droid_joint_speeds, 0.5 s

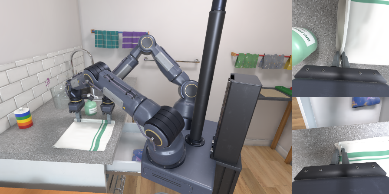R joints -21 53 3 93 -29 46 22, 472 -18 924, 0 0 -100, -40 92 0, 8. L joints -15 73 -4 45 -17 68 44, 644 53 924, 0 0 -100, -40 92 0, 7. Torso joints 593. Base. Camera -81 663 1451, 39 -83 -39, -90 -43 3

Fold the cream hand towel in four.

[-0.13, -0.06, -0.04, 0.00, -0.02, 0.10, 0.09, 0.94, 0.03, -0.14, 0.04, 0.15, 0.03, -0.07, -0.04, 0.94, 0.001, 0.000, 0.000, 0.000]
